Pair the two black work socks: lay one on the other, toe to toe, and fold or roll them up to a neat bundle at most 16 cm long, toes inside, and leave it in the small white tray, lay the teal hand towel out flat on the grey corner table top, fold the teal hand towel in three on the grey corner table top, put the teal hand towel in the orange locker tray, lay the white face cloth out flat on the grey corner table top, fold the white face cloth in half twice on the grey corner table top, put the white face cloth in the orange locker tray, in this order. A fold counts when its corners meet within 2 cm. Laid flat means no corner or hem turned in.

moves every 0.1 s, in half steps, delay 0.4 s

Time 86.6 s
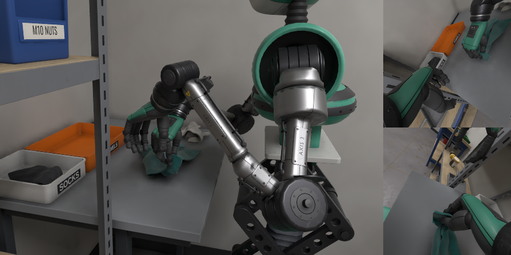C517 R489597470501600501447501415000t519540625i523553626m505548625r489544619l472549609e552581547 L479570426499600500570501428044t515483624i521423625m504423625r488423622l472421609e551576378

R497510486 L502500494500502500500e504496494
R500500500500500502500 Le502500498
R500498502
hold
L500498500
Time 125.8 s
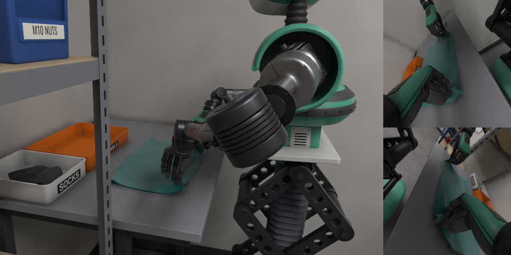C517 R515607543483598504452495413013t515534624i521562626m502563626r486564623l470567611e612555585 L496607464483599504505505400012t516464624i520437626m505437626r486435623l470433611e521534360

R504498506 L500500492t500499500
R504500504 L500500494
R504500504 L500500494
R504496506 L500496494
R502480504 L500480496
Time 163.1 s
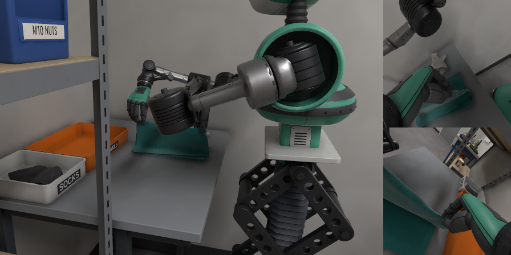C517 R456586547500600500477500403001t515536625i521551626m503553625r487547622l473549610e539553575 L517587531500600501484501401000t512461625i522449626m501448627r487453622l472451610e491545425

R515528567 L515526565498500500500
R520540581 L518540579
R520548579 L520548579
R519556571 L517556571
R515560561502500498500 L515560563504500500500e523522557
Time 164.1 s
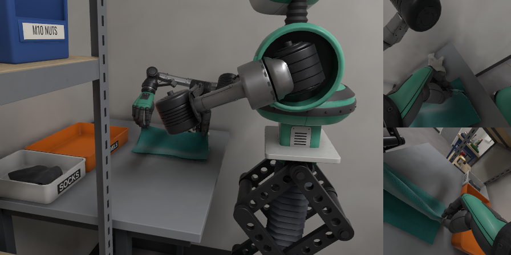C517 R460596561500600500477500403001t515536625i521551626m503553625r487547622l473549610e543554577 L520597546501600500484500401000t512461625i522449626m501448627r487453622l472451610e495549440

hold
hold
hold
Ri498479490m502490495 L500502500
R500500502t503528488i499488494m501496497r500506501l499505501 L500502502t506472487i498513494m503507495r500495501l499495501
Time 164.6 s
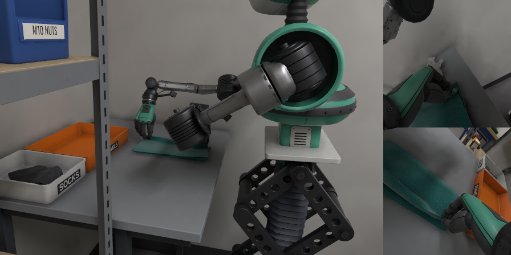C517 R461609569505598520477521405001t515536625i521551626m503553625r487547622l473549610e543555577 L522610553505598520484520403000t512461625i522449626m501448627r487453621l472451610e500559437

Rt501505497i500505499m501508500r499514501l498515501 L502500504t504496497i499495500m502493499r500489500l498486501
R500500504t500489500i500517500m500512500r500521500l500521500 Lt502514500i499484501m502484499r500480501l500481500
R502498504t500485500i499517500m500515500l500515499 L502500504t502517500i499481500m501485499r501486500
Rt499485501i500515500m500512501r501510499l501506499 Lt502519500i498484498m501488499r501491499l501494499
R502498502t500494500i500505499m500506500l501504499 L502498504t500508500i499494499m500495500r500494499l501494499
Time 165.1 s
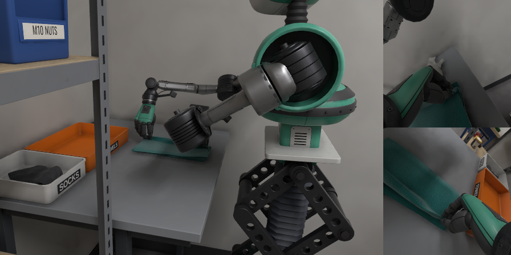C517 R461609569505598520477521405001t515536625i521551626m504553625r487549622l472550610e543555577 L522610553505598520485520403000t513461625i523449626m502447627r487451622l472450610e500559437

R500500502t500499500i500501500m500501500 Lm500499500
R502500504 L502498504
R502496504 L500498502t500499500i500501500
R502484504 L500484502t500498500
R500470502 L500466500
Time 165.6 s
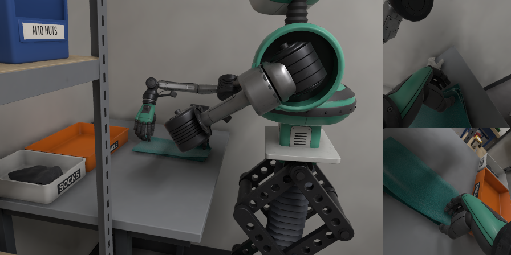C517 R462609570504598520477521405033t515523624i521571625m504571625r488570621l472570609e543555577 L522610554505598520485520403035t515478624i521428625m504429625r488432621l472431609e501560438

R504448500500502500500 L496444494
R508434498498506500500 L491432482500498500500
R512444497494518502500e525490527 L484442461496492502500
R514464497492530506500e539500528 L475462443490488502500e476478457
R516478497492538506500 L469476431488486501500e478478447
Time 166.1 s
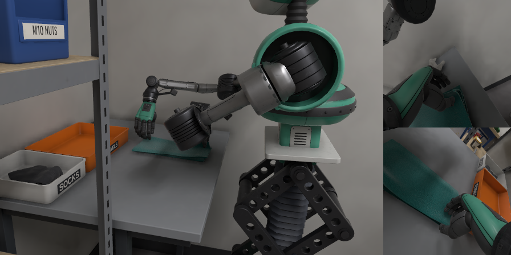C517 R462605570504598520477521405032t515523624i521571625m504570625r488571621l473573609e544554579 L522606554505598520485520403033t515477624i521429625m504429625r488429621l473427609e499558438

R516478497490540506500 L465478428488484501500
R518480495490538506500 L467482424488484499500
R520480495490538508500 L465484424488484499500
R522482495490538508500 L465484424488486501500
R522482495490538506500 L465484424486486501500
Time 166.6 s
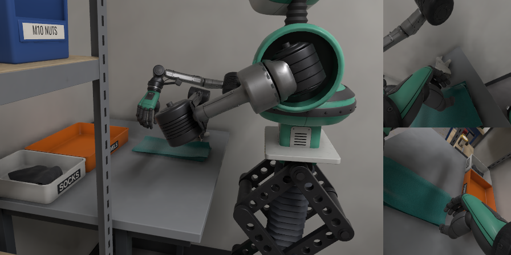C517 R465595570505599515460516410032t515523624i521571625m504570625r488571621l473573609e551553584 L517595544503599515491515402032t515477624i521429625m504429625r488429621l473427609e495553429

R520482495490538506500 L467484424486486501500
R518482495492536506500 L467484428488486499500
R512488497494522504500 L478490455492490500500
R506494498 L491496482
hold
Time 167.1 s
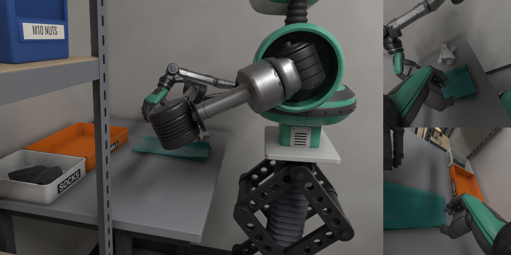C517 R470590568502600505431505428032t515523624i521571625m504570625r488571621l473573609e565555589 L509591524500600506505506400032t515477624i521429625m504429625r488429621l473427609e493549414

R500500502500500500500
hold
L504502504500502500500t500498500i500503500m500503500r500502500l500503500
L518512535496508500500t500496500i500502500m500501500r500504500l500504500e492498544
R500500500 L535524570492516500500t501484496i500508498m500504498
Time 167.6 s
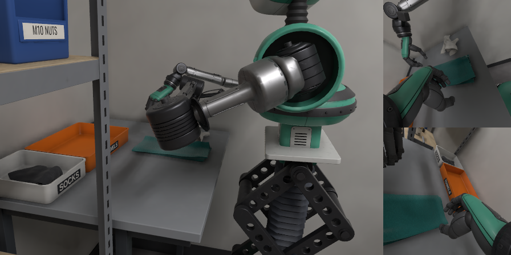C517 R472587566500600500420500440032t515523624i521571625m504570625r488571621l473573609e571554591 L504589514500600500512500401032t515477624i521429625m504429625r488429621l473427609e493546406

L544530590490522500500t500499500i500501500m500501500
L546532592490524502500t501490498i500506499m500504500
L546530590490522502500t500506502i500499501m500500501
L546530588492522502500t500497500i500502500m500501500
L546530588492522500500t499506501i500497501
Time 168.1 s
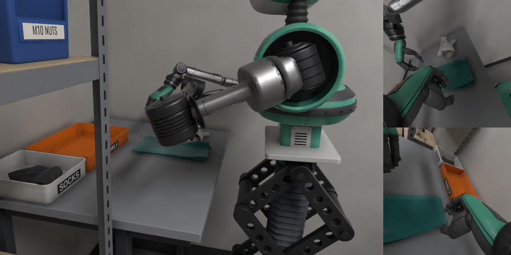C517 R472587566500600500420500440032t515523624i521571625m504570625r488571621l473573609e571554591 L509592523500600496504496400018t515467623i521435624m504432624r488432621l473431609e491547420

L544534584492520500500
L535540568496514500500
L522542547
L511528523
hold
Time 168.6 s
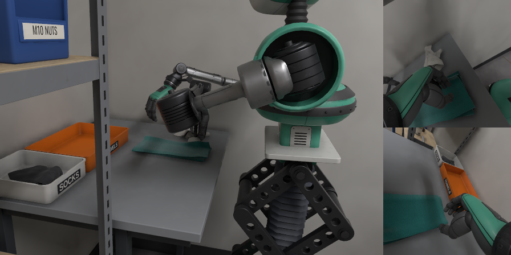C517 R472587566500600500420500440032t515523624i521571625m504570625r488571621l473573609e571554591 L519599543498599488486488402018t515468624i521436625m504434625r488433621l473431609e496548443

hold
hold
L500500500
hold
L500506498
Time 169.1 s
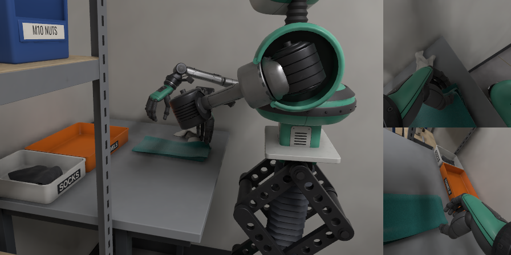C517 R472587567500600500420500440032t515523624i521571625m504570625r488571621l473573609e571554591 L524607554497599486480486403023t515472624i521434626m504434625r488433621l473431609e502550455

L498518496
L498526496
L498530496
L498524498
hold
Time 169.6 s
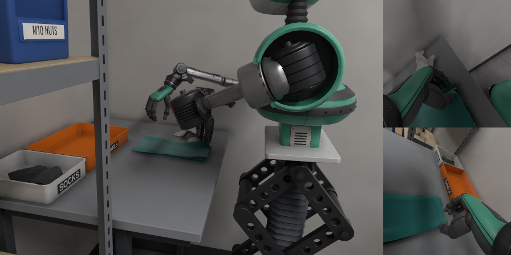C517 R472588567500600500420500440032t515523624i521571625m504570625r488571621l473573609e571554591 L524608554497599486481486403023t515472624i521434626m504434625r488433621l473431609e502551454

hold
hold
Lt500501501
hold
L500498498
